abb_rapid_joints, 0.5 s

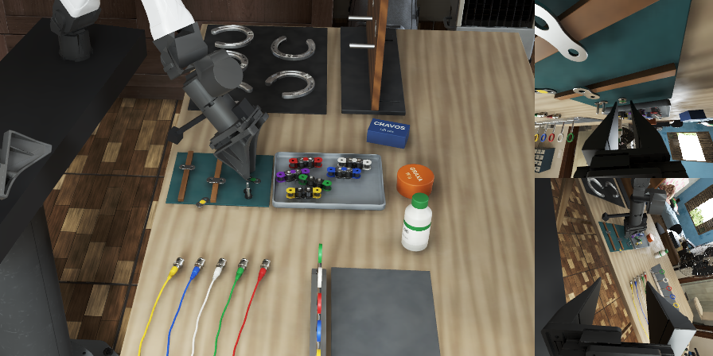R joints -17 -78 164 51 45 98, 218 -192 195, 67 53 -52, 72 -33 61, 75. L joints 32 35 111 -6 104 19, 488 66 20, 67 -13 -73, 15 99 -3, 21. Camera 835 -1192 1004, -19 77 -61, 97 24 0
T_ROB_R: MoveAbsJ [-17.4,-78.1,164.1,51.1,45.4,97.6], vmax, fine, tool0;
T_ROB_R: g_MoveTo 75.0;
T_ROB_L: MoveAbsJ [31.9,34.6,110.6,-6.4,104.3,18.6], vmax, fine, tool0;
T_ROB_L: g_MoveTo 21.1;

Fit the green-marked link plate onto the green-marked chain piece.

T_ROB_L: MoveAbsJ [32.0,34.2,109.3,-3.8,103.4,14.9], vmax, fine, tool0;
